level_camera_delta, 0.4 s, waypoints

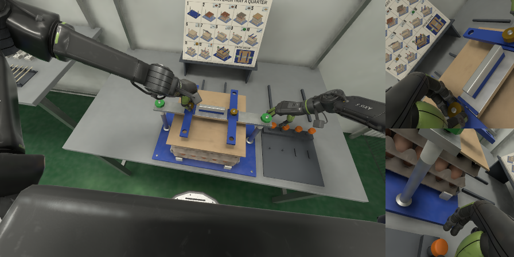R 390 599 386, -1 100 0, -87 -1 50, 38, tips 15 20 125, 24 73 126, 7 73 125, -10 40 66, -22 39 60. L -17 462 378, 0 100 0, -53 0 -85, 12, tips 30 -34 122, 22 -67 125, 5 -56 123, -10 -40 59, -21 -40 53. Base. Camera 1412, 0 86 51, 100 0 0

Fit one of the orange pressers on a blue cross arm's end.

R500500500500500500501t500500500m500500500r500500500l500500500 L504498499500499500488t494491498i500507499m500502499r500499500l500499500 B500500500
